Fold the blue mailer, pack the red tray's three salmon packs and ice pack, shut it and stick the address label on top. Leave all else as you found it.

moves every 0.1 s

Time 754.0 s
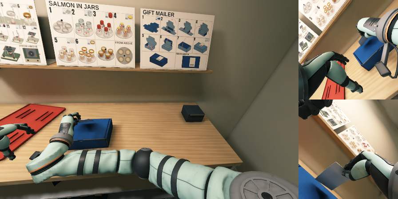C532 R419588342491555583493417555000t513533604i518541605m503543605e499596302 L391587310498599517513517402076t512505605i518417605m503416605e374577215 E470527

hold
hold
hold
R502499500
R503499501
hold
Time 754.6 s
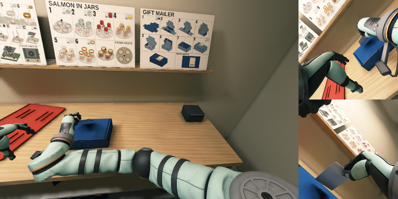C532 R420588342490556583493417555000t513533604i518541605m503543605e500596302 L391587310498599517513517402076t512505605i518417605m503416605e374577215 E470527

hold
hold
R502507500
R502516500
R501520500t503510497
R501519499
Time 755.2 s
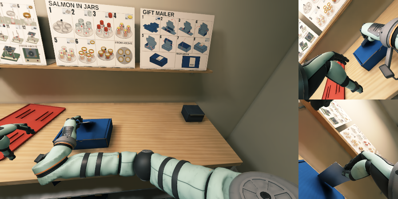C532 R420595342491556583493417555000t513533604i518541605m503543605e500598301 L391587310498599517513517402076t512505605i518417605m503416605e374577215 E470527

R502517498
R502515498e501500501
R502514497e500497503
R502514497e500499500
R502513497e499499500
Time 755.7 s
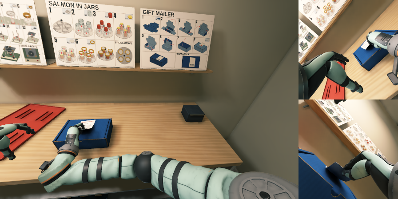C532 R420604341490555583493417555000t513533604i518541605m503543605e501599300 L391587310498599517513517402076t512505605i518417605m503416605e374577215 E470527

R502512498t502508497i499495498m500498499e499498501
R501505499t501503499i500498499m500499499
R501497499t500499500i500501500m500501500
R502494499t500499500i500502501m500502500
R502494500t500499500i500503501m500502500
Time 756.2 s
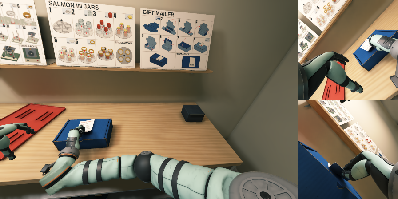C532 R420607341490556583493417555000t513531604i518541605m503544605e501599300 L391587310498599517513517402076t512505605i518417605m503416605e374577215 E470527

Rt500498500i500504501m500503500
Rt500494500i500508500m500506500
Rt500487500i500515501m500511501
Rt500487500
Rt500489499i500509499
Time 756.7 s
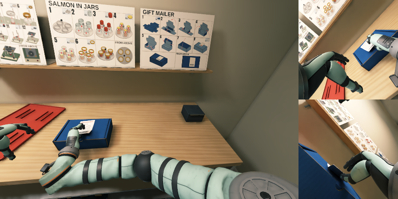C532 R420606341490556583493417555021t512521604i518554606m503555605e501598300 L391587310498599517513517402076t512505605i518417605m503416605e374577215 E470527

Rt501493499i500503499
hold
R501497498
Rt500500501
Rt500501501
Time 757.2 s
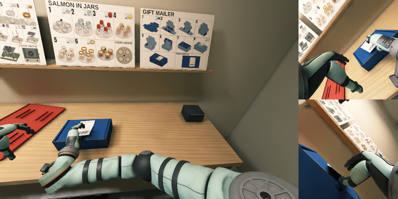C532 R420606341490556583493417555029t513515604i518556605m503557605e501598300 L391587310498599517513517402076t512505605i518417605m503416605e374576215 E470527

R502498499t500502501
Rt501500500m500499500
R502498500494500500500t500504500i500502500m500502500
R502498499487500499500t500503500i500504500m500504500
R501497498483500498500
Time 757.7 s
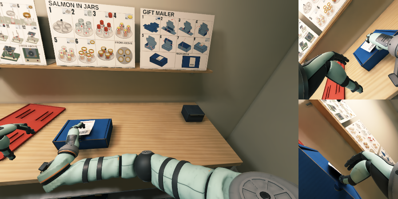C532 R420606341491561579493421561027t513517604i518558605m503557605e501598300 L391587310498599517513517402076t512505605i518417605m503416605e374576215 E470527

R501497499483500498500
R501497500483499498500t499498500i500503500m500503500e497492504
R501497501483500498500i500501500m500501500e496488508
R501498502482500498500t500496500i500503500m500504500
R502499503482500498500t500498500i500501500m500501500e495490504
